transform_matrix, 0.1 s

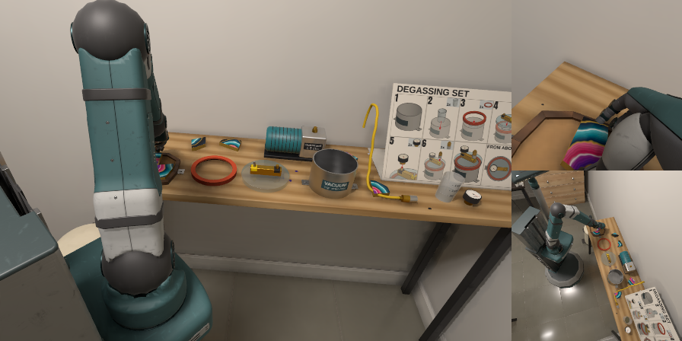R 332 427 26, -17 26 -95, 85 52 -1, 48, tips 15 4 124, 16 88 125, 6 45 63. Camera -74 -358 610, 61 53 -59, 69 -73 6
matrix: -0.492 0.853 -0.170 0.332 0.813 0.521 0.261 0.427 0.312 -0.010 -0.950 0.026; gripper: 0.048; thumb: 0.015 0.004 0.124; index: 0.016 0.088 0.125; middle: 0.006 0.045 0.063

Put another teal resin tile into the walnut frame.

matrix: -0.492 0.853 -0.174 0.332 0.812 0.522 0.260 0.427 0.313 -0.014 -0.950 0.025; gripper: 0.033; thumb: 0.017 0.018 0.124; index: 0.016 0.075 0.125
